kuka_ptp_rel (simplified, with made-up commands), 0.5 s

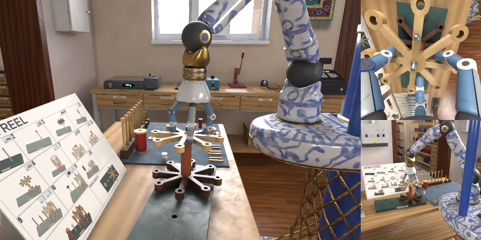R joints -39 26 -5 104 1 48 -116, 436 260 177, 3 0 -100, -86 50 -3, 78, tips 0 -61 147, 36 18 146, -36 18 146. Torso joints 584. Base. Camera 419 904 405, 7 -96 -28, -100 -7 0

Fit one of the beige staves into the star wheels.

PTP_REL {A1 0.53, A2 -1.93, A3 -0.41, A4 -1.78, A5 -0.07, A6 3.74, A7 1.13}
GRIP(55.3)
SET_thumb({thumb_x 0.0, thumb_y 13.5, thumb_z -0.1})
SET_index({index_x -11.0, index_y -4.5, index_z 0.1})
SET_middle({middle_x 10.5, middle_y -3.5, middle_z 0.2})
